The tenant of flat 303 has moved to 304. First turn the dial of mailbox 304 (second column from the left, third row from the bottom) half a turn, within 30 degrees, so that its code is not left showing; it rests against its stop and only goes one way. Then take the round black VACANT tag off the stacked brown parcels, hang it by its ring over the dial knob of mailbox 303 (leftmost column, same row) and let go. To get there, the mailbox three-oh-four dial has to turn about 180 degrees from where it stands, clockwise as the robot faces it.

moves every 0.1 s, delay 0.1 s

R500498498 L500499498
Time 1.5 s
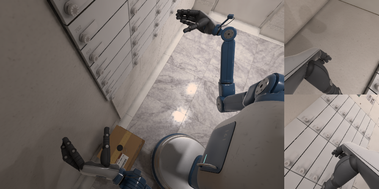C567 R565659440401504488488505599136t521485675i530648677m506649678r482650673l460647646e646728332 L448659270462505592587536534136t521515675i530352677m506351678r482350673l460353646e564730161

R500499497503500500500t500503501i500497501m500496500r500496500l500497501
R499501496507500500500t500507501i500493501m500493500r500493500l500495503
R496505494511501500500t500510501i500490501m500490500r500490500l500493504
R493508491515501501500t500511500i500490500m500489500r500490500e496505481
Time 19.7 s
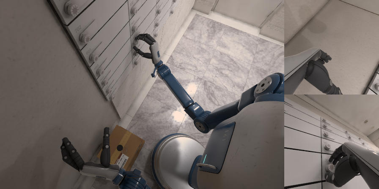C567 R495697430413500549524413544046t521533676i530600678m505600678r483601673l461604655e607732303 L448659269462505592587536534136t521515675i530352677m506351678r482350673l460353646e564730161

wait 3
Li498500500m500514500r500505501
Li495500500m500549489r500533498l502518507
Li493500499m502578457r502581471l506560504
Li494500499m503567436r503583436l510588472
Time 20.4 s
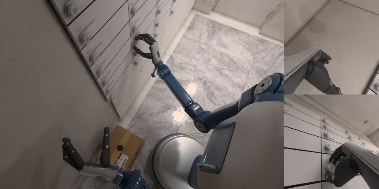C567 R495697430413500549524413544046t521533676i530600678m505600678r483601673l461604655e607732303 L448659269462505592587536534133t521515675i528352677m506371677r482361674l461357648e564730161

Lm503535447r503552428l508568436
Lr501514452l503530440
Lm500503490r501501482l501502469
Lm500500493r500499495l500497492
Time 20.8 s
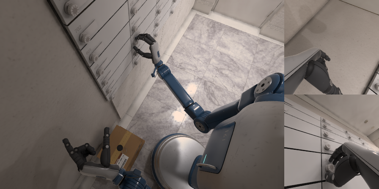C567 R495697430413500549524413544046t521533676i530600678m505600678r483601673l461604655e607732303 L448659269462505592587536534099t521516675i522352676m508438612r485443600l470446595e564730161

Rt500499501i500501500m500501500r500501500l500501500 Lt500499500i500505502r500499498l501499495
R505499497t500496501i500504500m500504500r500505500l500504500 L501502499499502501500t500496501i500511502
R511499494t500493500i500507500m500507500r500507500l500507500 L502507498497505503500t500493502i500514502r500500499
R518498491 L502514496494508506500t500491501i500513500
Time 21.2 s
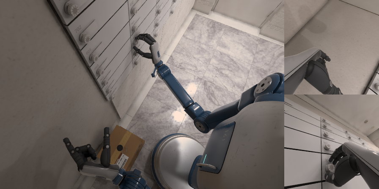C567 R496697430413500549524414544049t521531677i530601678m505601678r482602673l461605655e608733302 L448660270463506593587537533095t522514676i522357678m508438606r486443594l470444586e564730159

R525496488500500500500e522502491 L503520496491510508500t500489501i500511500
R533494487498500496500e537503491 L503525496489512508500t500489500i500510500
R539491488495500491500e552502494 L503527496489513508500t499490499i499510500
R541488492493499488500e562499504 L503528497490513508500t499491500i499511500
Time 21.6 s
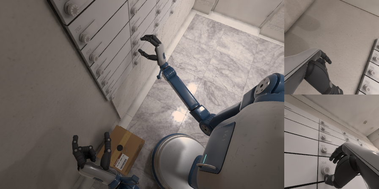C567 R506697426413503549522414545060t521526676i530607678m505607678r482608673l461611655e619734297 L449669269475514596586549515074t522501677i522374678m508438605r486443594l470445585e554720136

R540487497492499486500 L503530499489513508500t500490500i500511500
R536487501492500485500 L503531500489512508500t500490500i500511500
R531488503493500486500e571483544 L503529500490511508500t500490500i500511500
R527490505494500487500 L503530500490511507500t500490500i500511500
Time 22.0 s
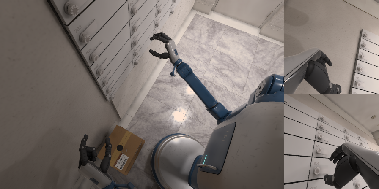C567 R523693423416527547504417556060t521526676i530607678m505607678r482608673l461611655e649731304 L451682268491527596580560491055t521489677i521387678m508438605r486443594l470445585e539704116

R523492505494500488500e558472551 L502532499489512507500t500490500i500505500
R518494503495500490500e548471546 L502534499489513508500t500490500i500505500
R513495502496500493500e535475537 L502536499489513508500t500490500
R508497502498500495500e521482525 L502537500489512508500t500499499i500504499
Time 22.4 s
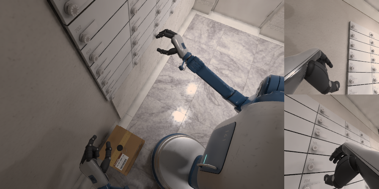C567 R533691425422546543490423564060t521526676i530607678m505607678r482608673l461611655e675720325 L453697268503540591569565469038t521477677i522396678m508438605r486443594l470445585e523690108

Re509491512 L502538500489512508500t501490498i501514497m500500497r500500497l500500497
L503538500488513508500t500498500i499501500m500500501r501500500l501500500
L503538500488513508500t500497501i499498501m500500501r500500501
L502539500489512509500t500496500i500501500m500500501r500500501l500500501
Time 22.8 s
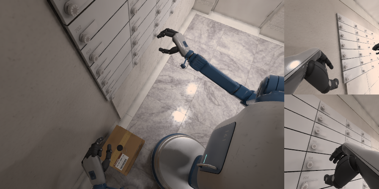C567 R535691425425550542487425565060t521526676i530607678m505607678r482608673l461611655e680715331 L454715268513555582553566447025t522468676i522405677m508438603r486443592l470445583e508678107

L502540501489512509500t500499500i500498500m500500501r500500501
L501499499500500500500
hold
R501499499
